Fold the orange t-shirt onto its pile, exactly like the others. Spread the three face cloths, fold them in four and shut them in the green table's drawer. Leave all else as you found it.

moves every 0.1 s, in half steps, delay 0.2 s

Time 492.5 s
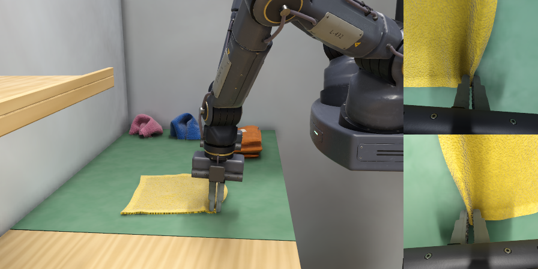C515 R508603532492600496401492510007e534471551 L504603477493600506599508490004e526487423

R477458501500498494495 L477458501500498494500
R474454500500498494500 L472454500498498494500
R470456501500500494500 L470458501498498494500
R468460502500500494500 L468460502500500494500
R468464500500498494500 L466464501500500494500
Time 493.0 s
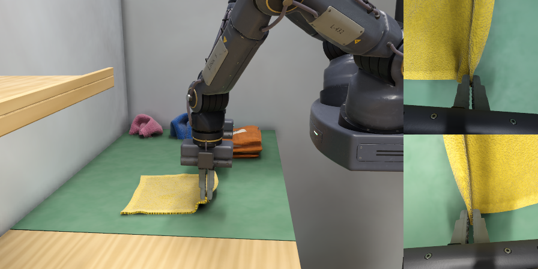C515 R502594532496600495400497509007e535468558 L498594477497600505600503491004e528483423

R466468501500498494500 L463466500500498494500
R463470500498500494500 L461470501500498494500
R460472501499500492500 L460472501500498494500e488516507
R458478502499498492500 L458478502499498492500e484522509
R457488500499498492500 L457486500499498492500
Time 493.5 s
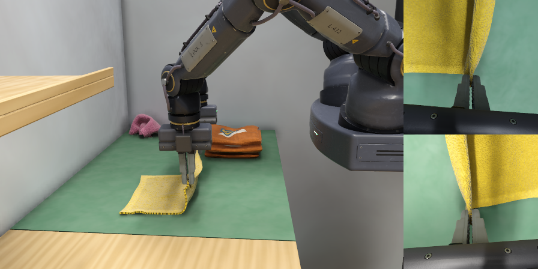C515 R492585532502600494400502508004e534467565 L488585476503600505600497492004e528482424

R455498501499498492500 L454498499499500492500
R455508501499498492500 L452506500499500492500
R455514501499498492500 L453514502499498492500
R457518500499498492500 L455518501499498492500
R460522501500500494500 L459522499497498493500
